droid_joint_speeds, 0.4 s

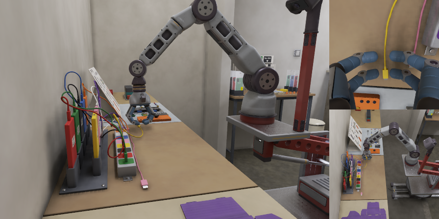R joints 6 39 99 8 44 -18, 876 -40 20, -1 10 -99, 100 10 -1, 18, tips 18 -17 130, 18 17 130, -18 17 131, -18 -18 131. Torso joints 336. Base. Camera 1009 976 310, -23 -95 -21, -97 23 0

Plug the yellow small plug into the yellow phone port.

[0.00, 0.03, -0.01, 0.00, -0.01, -0.06, 0.86, 0.000, 0.000, 0.000, 0.000, 0.000, 0.000, 0.000, 0.000, 0.000, 0.000, 0.000, 0.000, 0.000, 0.000, 0.000, 0.000]
